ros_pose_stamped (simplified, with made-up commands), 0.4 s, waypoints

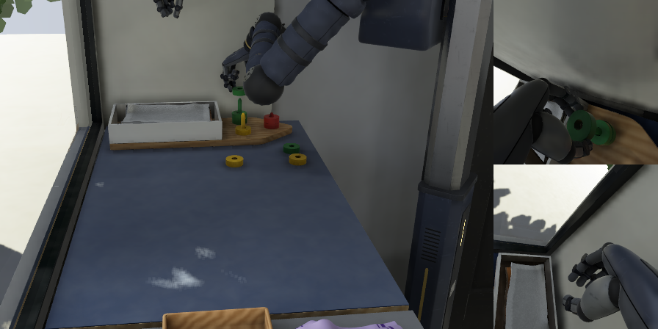R 623 195 1293, 0 0 -100, 99 13 0, 20, tips 15 29 124, 21 64 125, 4 65 125, -13 65 121, -28 66 109. L 512 26 1063, -1 0 -100, -100 1 1, 41, tips 15 -17 125, 24 -72 126, 6 -73 125, -9 -41 65, -22 -40 59. Base. Camera -416 1414 1544, 50 -77 -40, -84 -55 1
right_pose: {position: {x: 0.6229, y: 0.1953, z: 1.2932}, orientation: {x: 0.661, y: 0.750, z: 0.001, w: 0.002}}
right_gripper: {position: 0.0201}
right_thumb: {thumb_x: 0.0149, thumb_y: 0.0293, thumb_z: 0.1244}
right_index: {index_x: 0.0209, index_y: 0.0640, index_z: 0.1251}
right_middle: {middle_x: 0.0039, middle_y: 0.0647, middle_z: 0.1250}
right_ring: {ring_x: -0.0129, ring_y: 0.0646, ring_z: 0.1214}
right_little: {little_x: -0.0275, little_y: 0.0664, little_z: 0.1089}
left_pose: {position: {x: 0.5117, y: 0.0261, z: 1.0625}, orientation: {x: 0.704, y: -0.710, z: -0.002, w: 0.002}}
left_gripper: {position: 0.0405}
left_thumb: {thumb_x: 0.0152, thumb_y: -0.0167, thumb_z: 0.1246}
left_index: {index_x: 0.0243, index_y: -0.0720, index_z: 0.1257}
left_middle: {middle_x: 0.0064, middle_y: -0.0725, middle_z: 0.1249}
left_ring: {ring_x: -0.0095, ring_y: -0.0405, ring_z: 0.0646}
left_little: {little_x: -0.0216, little_y: -0.0395, little_z: 0.0588}
base: {forward: 0.0000, left: 0.0000, turn_left: 0.000}

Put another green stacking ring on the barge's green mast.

right_pose: {position: {x: 0.6229, y: 0.1954, z: 1.2932}, orientation: {x: 0.661, y: 0.750, z: 0.001, w: 0.002}}
right_gripper: {position: 0.0199}
right_thumb: {thumb_x: 0.0150, thumb_y: 0.0290, thumb_z: 0.1244}
right_index: {index_x: 0.0210, index_y: 0.0643, index_z: 0.1249}
right_middle: {middle_x: 0.0039, middle_y: 0.0646, middle_z: 0.1251}
right_ring: {ring_x: -0.0130, ring_y: 0.0647, ring_z: 0.1214}
right_little: {little_x: -0.0275, little_y: 0.0665, little_z: 0.1089}
left_pose: {position: {x: 0.5132, y: 0.0278, z: 1.0478}, orientation: {x: 0.704, y: -0.710, z: -0.003, w: 0.002}}
left_gripper: {position: 0.0385}
left_thumb: {thumb_x: 0.0155, thumb_y: -0.0186, thumb_z: 0.1244}
left_index: {index_x: 0.0240, index_y: -0.0700, index_z: 0.1252}
left_middle: {middle_x: 0.0064, middle_y: -0.0723, middle_z: 0.1247}
left_ring: {ring_x: -0.0095, ring_y: -0.0405, ring_z: 0.0639}
left_little: {little_x: -0.0215, little_y: -0.0395, little_z: 0.0589}
